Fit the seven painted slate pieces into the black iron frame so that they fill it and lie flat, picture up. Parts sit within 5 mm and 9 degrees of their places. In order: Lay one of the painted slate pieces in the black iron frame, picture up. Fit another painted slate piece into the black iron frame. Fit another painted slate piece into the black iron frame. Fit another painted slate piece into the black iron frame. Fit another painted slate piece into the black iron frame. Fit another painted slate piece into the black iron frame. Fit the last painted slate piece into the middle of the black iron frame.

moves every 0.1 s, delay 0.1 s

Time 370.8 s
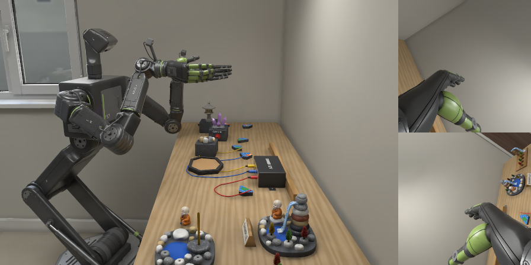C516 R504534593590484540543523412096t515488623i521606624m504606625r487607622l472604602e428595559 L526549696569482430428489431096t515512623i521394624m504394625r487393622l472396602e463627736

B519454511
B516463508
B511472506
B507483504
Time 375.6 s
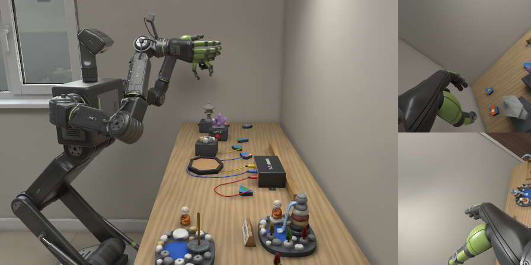C516 R507514575589484543546522414096t515488623i521606624m504606625r487607622l472604602e440580538 L506570783533593514406531516058t515490624i524417625m506417625r490460566l478461560e439595758

L491542538513509508500
L493550527511506507500
L495555517508504505500
L497551508505502503500
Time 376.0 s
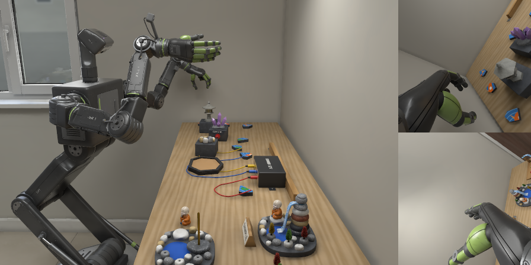C516 R507514575589484543546522414096t515488623i521606624m504606625r487607622l472604602e440580538 L503590799526593526407517531058t515490624i524417625m506417625r490460566l478461560e437599758

L498541502
L499524499
L499508499
hold
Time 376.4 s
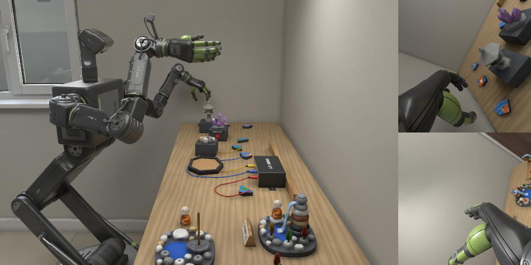C516 R507514575589484543546523414096t515488623i521606624m504606625r487607622l472604602e440580538 L503605800524593528407514533058t515490624i524417625m506417625r490460566l478461560e436611753

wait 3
L499498499
R498498498 L499497498
Re499497498
R498499499 L499497499
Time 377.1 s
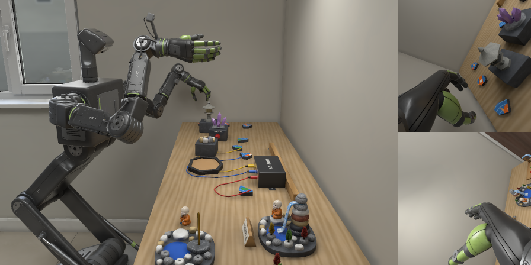C516 R507514575589484543546523414096t515488623i521606624m504606625r487607622l472604602e440580538 L503605800524593528407514533058t515490624i524417625m506417625r490460566l478461560e436611753

hold
R498499499
L499505500498501502500t500498500i500501500m500501500
L500519503494501507500t501488499i499506500m500506499r500500498l500500499
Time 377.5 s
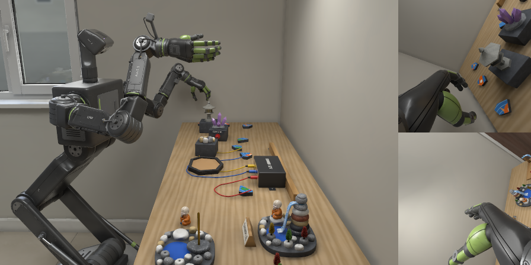C516 R507514575589484543546522414096t515488623i521606624m504606625r487607622l472604602e439579537 L503605800524593528407514533057t515490624i524417625m506417625r490460566l478461560e436611753

L501535505491501511500t500497500i500501500m500501500r499500500l501500500
L501550505491501510500t501486499i500508500m500507499r500500499l501500499
L500556503494501507500t499502500i500501500m500501500r500500501l500500501
L499549501497501503500
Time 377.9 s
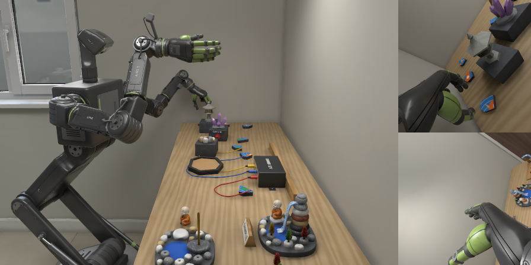C516 R507514575589484543546522414096t515488623i521606624m504606625r487607622l472604602e439579537 L503622802511598516406505533041t516479624i524423625m506422625r490460565l479461559e436609754

L499534499i500498500
L499516499
hold
hold
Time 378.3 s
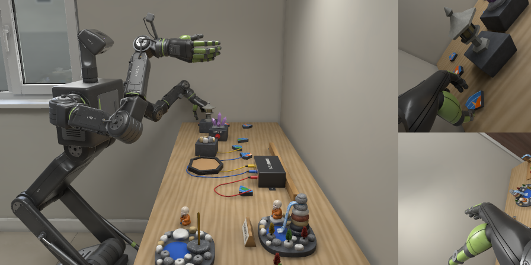C516 R507514575589484543546523414096t515488623i521606624m504606625r487607622l472604602e439579537 L503635802510599514406504534048t515484624i523422625m506422625r490460566l478461560e435615751

hold
L498499499
L498501499
L499503499
L499504499
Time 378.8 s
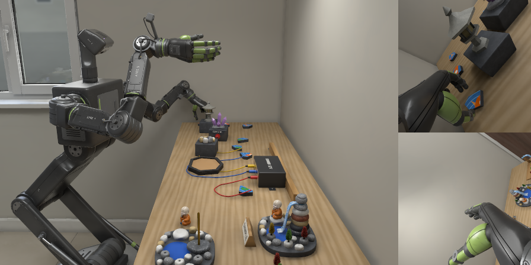C516 R507514575589484543546523414096t515488623i521606624m504606625r487607622l472604602e439579537 L503636802510598514406504534048t515485624i523422625m506422625r490460566l478461560e435615751

L498505499500500501500
L498505499
L499504499
L499504499
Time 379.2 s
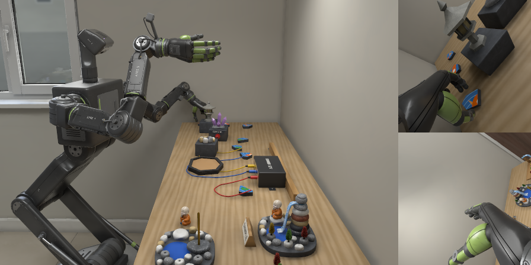C516 R507514575589484543546523414096t515488623i521606624m504606625r487607622l472604602e439579537 L503638802509599514406503534048t515485624i523422625m506422625r490460566l478461560e435616751

L499504499
L499504499
L499504500
L499504500
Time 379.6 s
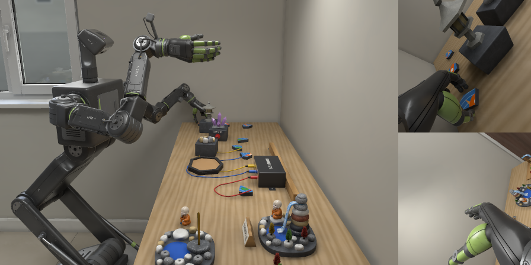C516 R507514575589484543546523414096t515488623i521606624m504606625r487607622l472604602e439579537 L503641802509599514406503534048t515485624i523422625m506422625r490460566l478461560e434617750

L499504499
L499504499
L499503499
L499498499
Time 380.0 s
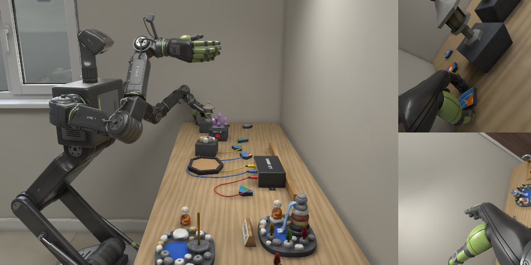C516 R507514575589484543546523414096t515488623i521606624m504606625r487607622l472604602e439579537 L503643802509599514406503534048t515485624i524422625m506422625r490460566l478461560e434618750

hold
hold
hold
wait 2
L498497499501501499500t501495500i500505500m500504500
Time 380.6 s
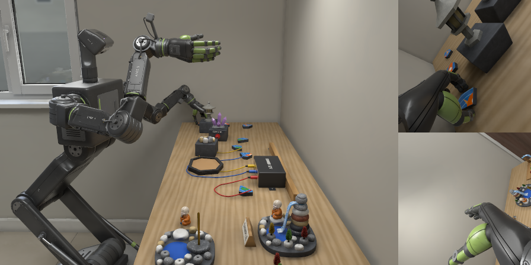C516 R507514575589484543546523414096t515488623i521606624m504606625r487607622l472604602e439579537 L503643802509599514406503534048t514485624i524422625m506422625r490460566l478461560e434618750

L497496498
Lt500495500i500505500m500504500
Lt500496500i500505500m500504500
Lt500497500i500505500m500504500
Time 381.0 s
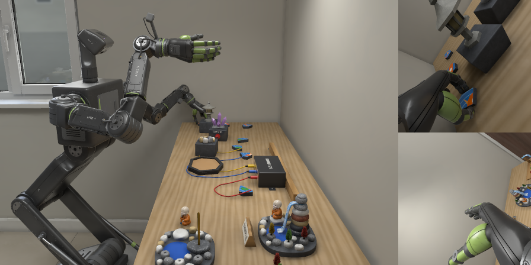C516 R507514575589484543546523414096t515488623i521606624m504606625r487607622l472604602e439579537 L502642802510598515406504535038t515480624i524427625m506426625r490460566l478461560e434618750

Lt500497500i500505500m500504500
Lt500497500i500505500m500504500
Lt500501500i500501500m500499500
Lt500495499i500502499m500501499r500500499l501500499
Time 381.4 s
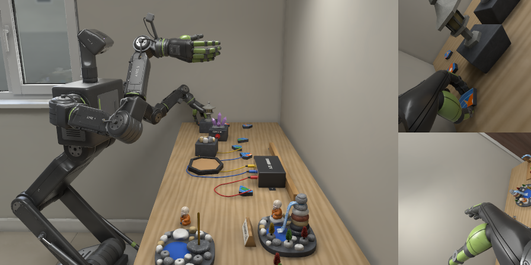C516 R507514575589484543546523414096t515488623i521606624m504606625r487607622l472604602e439579537 L502642802510598515406504535032t515478624i524432626m506430625r490460566l478461560e434618750

Lt501492499i500502499m500502499r500500497l501500497
hold
Li499504499m500503500r500500497l501500497
L499496499r500500497l500500497
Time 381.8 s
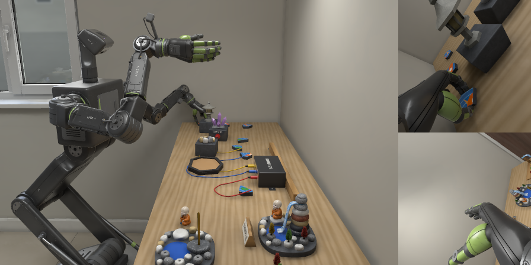C516 R507514575589484543546523414096t515488623i521606624m504606625r487607622l472604602e439579537 L502642802510598515406504535031t515477624i524431625m506429625r490460563l479461557e434618750

L499484499t500494499m500504499r500500497
L499469500r500500497l500500498
L499453500
L499443499500500499500m500503499r500499498l500499498
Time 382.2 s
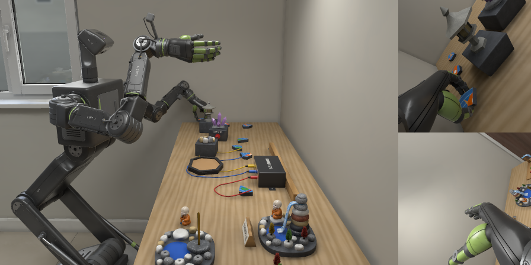C516 R507514575589484543546523414096t515488623i521606624m504606625r487607622l472604602e439579537 L502634802509598515406504535031t515477624i523432625m506430625r490460560l479461554e434616751

L499438499501500498500
L499437499503500497500
L499436496505500494500r500499499l500499499
L499440490507500492500
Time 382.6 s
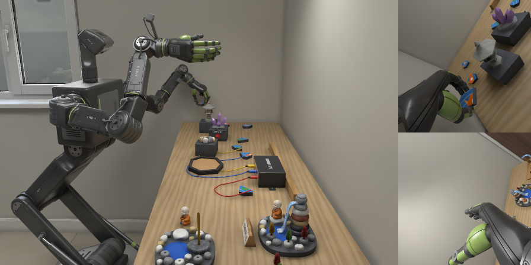C516 R507514575589484543546523414096t515488623i521606624m504606625r487607622l472604602e439579537 L502608802513597518406506535031t515477624i523432625m506430625r490459558l478460553e436605756

L500451473506500491500
L502464455504500492500
L503478444501500494500e502518492
L504488440498500496500e492515497
